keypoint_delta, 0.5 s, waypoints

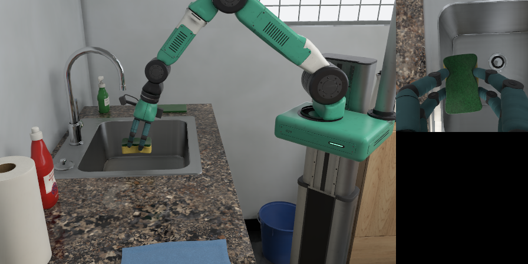R -205 499 1131, -32 95 -1, -3 0 100, 39, tips 18 -28 147, 18 26 146, -18 31 147, -18 -30 147. Camera 1489, 0 38 92, 100 0 0

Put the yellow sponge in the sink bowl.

R499574571501503526517503499t500502499i500498500m500497499r500503499
